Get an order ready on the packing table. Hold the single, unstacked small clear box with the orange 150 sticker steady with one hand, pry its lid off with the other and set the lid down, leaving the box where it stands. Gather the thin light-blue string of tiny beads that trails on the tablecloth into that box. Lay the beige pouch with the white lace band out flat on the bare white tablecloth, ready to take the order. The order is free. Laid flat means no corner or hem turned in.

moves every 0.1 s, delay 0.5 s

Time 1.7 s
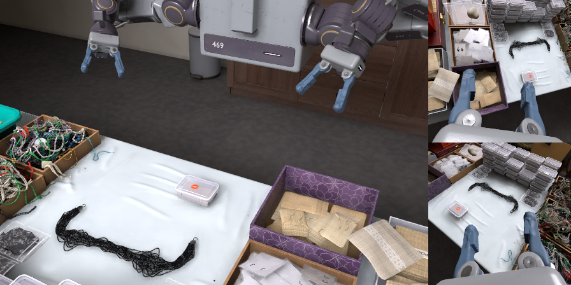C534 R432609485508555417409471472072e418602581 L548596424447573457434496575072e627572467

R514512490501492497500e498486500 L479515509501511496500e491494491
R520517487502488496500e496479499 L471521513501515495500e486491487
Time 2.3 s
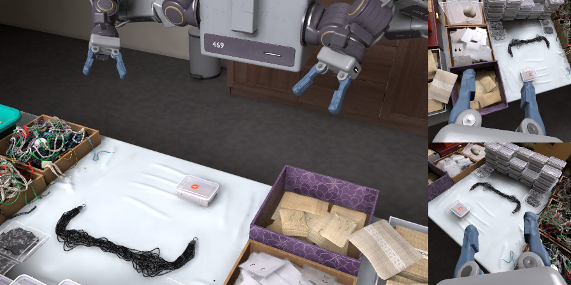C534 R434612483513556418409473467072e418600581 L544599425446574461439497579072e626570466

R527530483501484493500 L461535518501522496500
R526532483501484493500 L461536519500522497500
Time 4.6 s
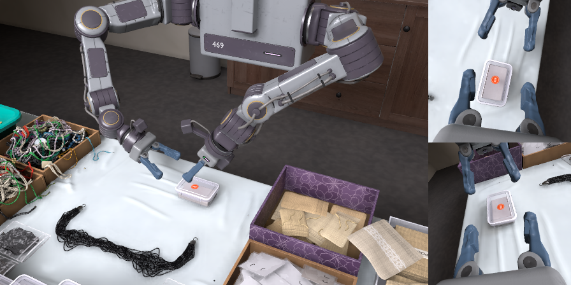C534 R472662459581544460456500410072e418593524 L487658452447581526544500590072e567579440

R510522496 L495513503
R511517495 L495513503
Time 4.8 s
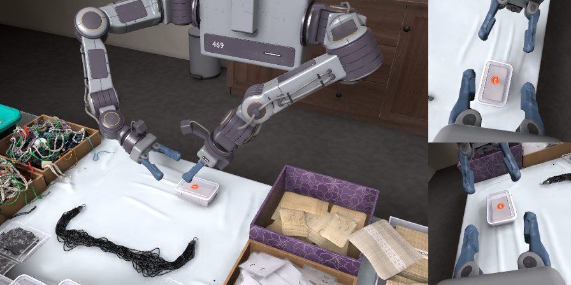C534 R472663459581544460456500410072e418594523 L487658452447581526544500590072e567579440

R512510495500501501500 L495512503
R512506495 L495511503
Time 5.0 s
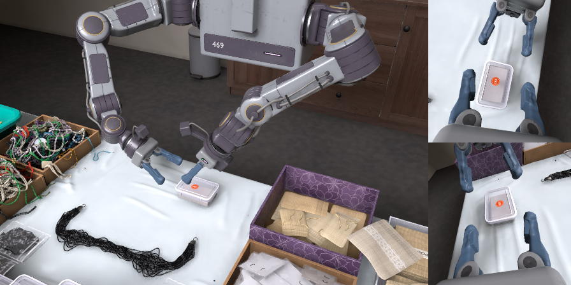C534 R473668458581544461456500410072e420599521 L486660452447581526544500590072e565581440

R509502495 L497509502
R506501496 L498506501
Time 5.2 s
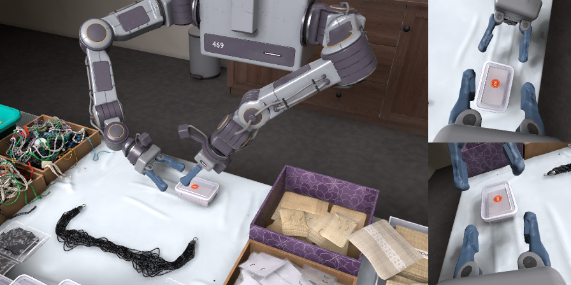C534 R474672458581544461456500410072e421601520 L485662452447581526544500590072e564582440

R503500498
L499502500
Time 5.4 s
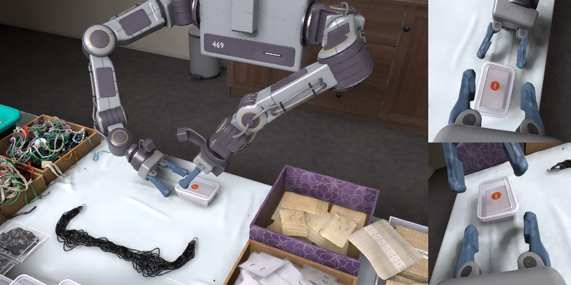C534 R476675457581543461456500410072e423604518 L484664453447581526544500590072e563584440

hold
hold
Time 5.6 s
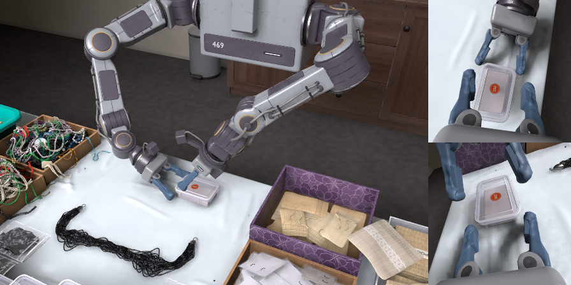C534 R479677456580544460456500410072e424605517 L483666454447581526544500590072e561585440

hold
R500500500500500500480 L500499500
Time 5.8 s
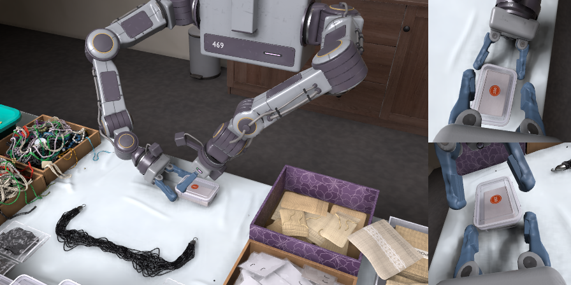C534 R480677455580544460456500410072e425605516 L483668454447581526544500590072e561586440

hold
hold
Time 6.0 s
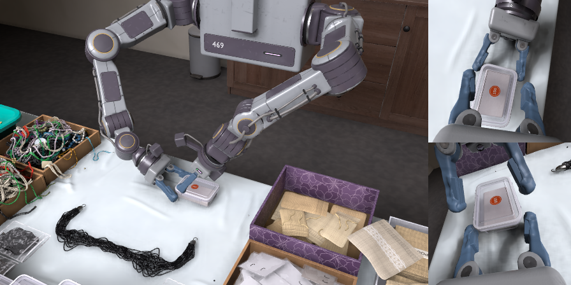C534 R480677455580544460455500410072e425605516 L483668454447581526544500590072e560587440

hold
hold
hold
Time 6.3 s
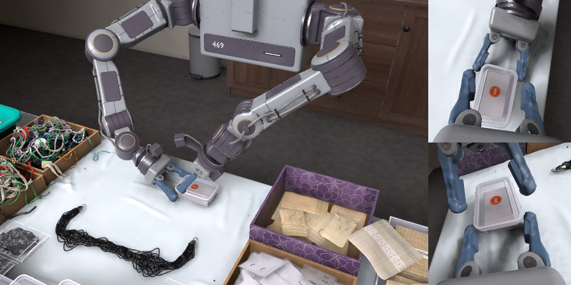C534 R480677455580544460455500410072e425605516 L483668454447581526544500590072e560587440

hold
hold
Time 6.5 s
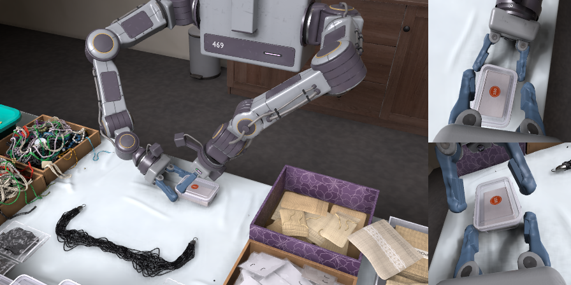C534 R480677455580544460455500410070e425605516 L483668454447581526544500590072e560586440

R500500500500500500490
hold
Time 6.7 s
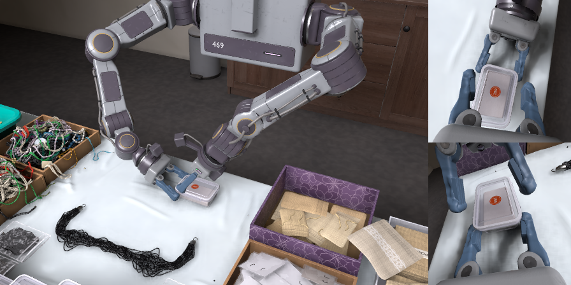C534 R480677455580544460455500410060e425605516 L483668454447581526544500590072e560586440

hold
hold
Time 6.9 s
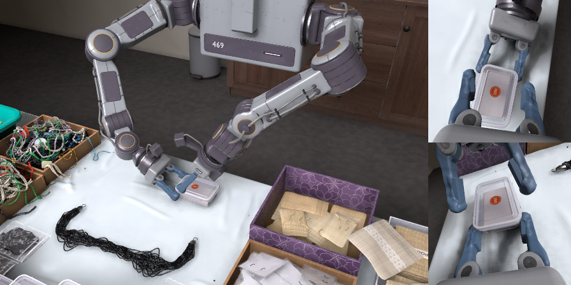C534 R480677455580544460455500410060e425605516 L483668454447581526544500590072e560586440

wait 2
L500502501500501500500
L499504501
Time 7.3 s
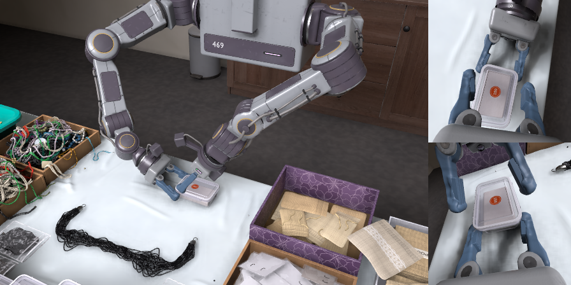C534 R480677455580544460455500410060e425605516 L483668454447581526544500590072e560586440

L498507501500501500500
L498508501500501500500
L499509502
L499509502500501500500
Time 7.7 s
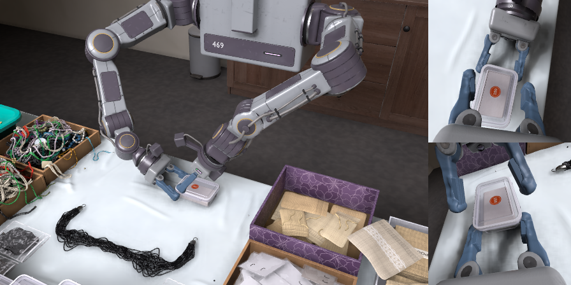C534 R480677455580544460455500410060e425605516 L483668454447581526544500590072e560587440

L500507501
L500505500
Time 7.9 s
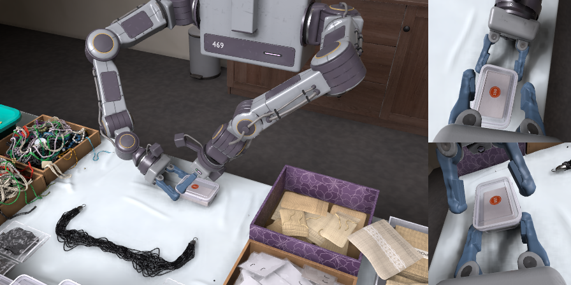C534 R480677455580544460455500410060e425605516 L483669454448581526545500589072e560587441

hold
hold
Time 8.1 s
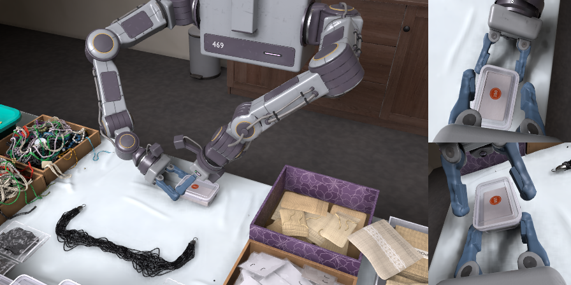C534 R480677455580544460455500410060e425605516 L482670454448581527545500589072e559588441

hold
L500500500500500500487
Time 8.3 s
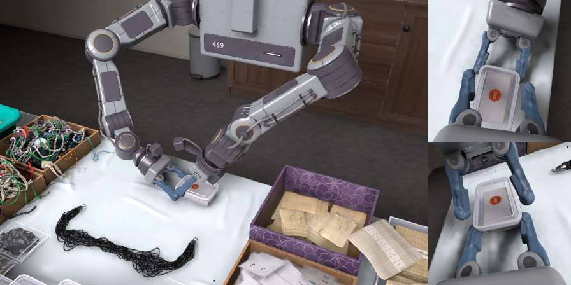C534 R480677455580544460455500410060e425605516 L482672455448581527546500589072e558590441

hold
hold
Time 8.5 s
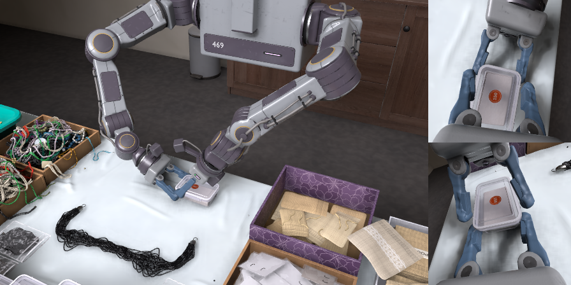C534 R480677455580544460455500410060e425605516 L482673455448581527546500589072e558590441

hold
hold
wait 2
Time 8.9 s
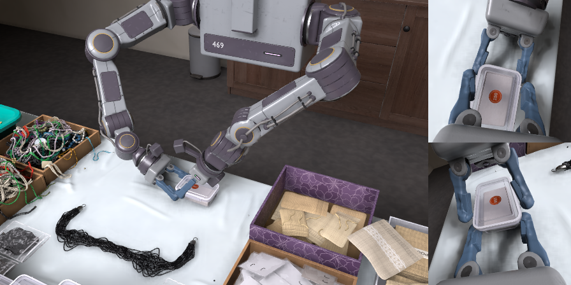C534 R480677455580544460455500410060e425605516 L482673455448581527546500589072e558590441

hold
hold
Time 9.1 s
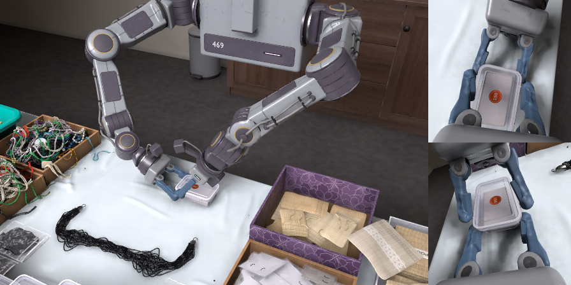C534 R480677455580544460455500410060e425605516 L482673455448581527546500589069e558590441

hold
L500499500
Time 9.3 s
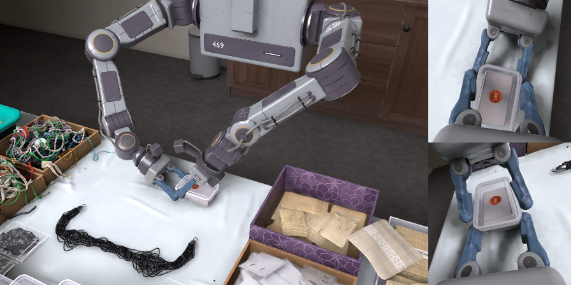C534 R480677455580544460455500410060e425605516 L482673455448581527546500589068e558590441

R500501500 L501498499501500501500
L501497499501500502500
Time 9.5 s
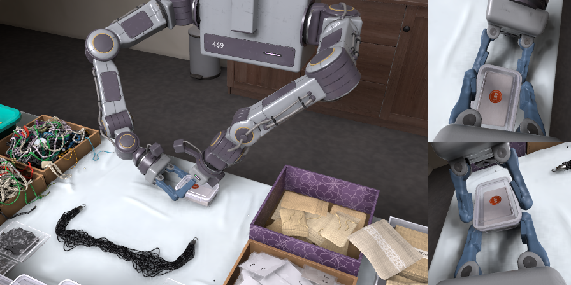C534 R480677455580544460455500410060e425605516 L482673455448581527546500589068e558590441

R499502500 L502495499501500502500
R498503501 L502494499501500503500
L502492499502500503500
R497506502 L503491499502500503500
L504490498
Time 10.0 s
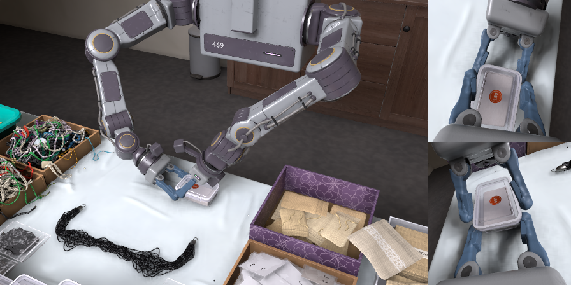C534 R481677455580544460455500410060e425606516 L482673454447580527546500589068e559590441

L503492498501500502500
R499503501 L502491499
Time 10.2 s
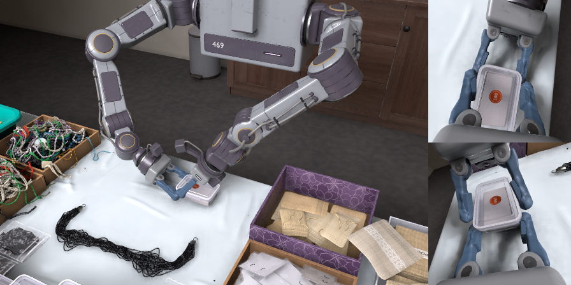C534 R481676455581543460456499410060e425606516 L482672454446579528546500589068e560590441

L501488499
R500502500 L501486500
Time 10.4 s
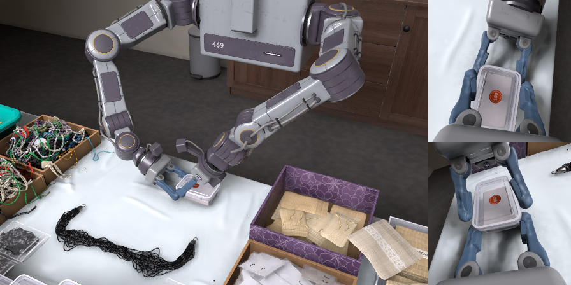C534 R480677455581543460456499410060e425606516 L483671454444578529546500589068e562590440

R500501500 L500487500
R500500500 L500490500
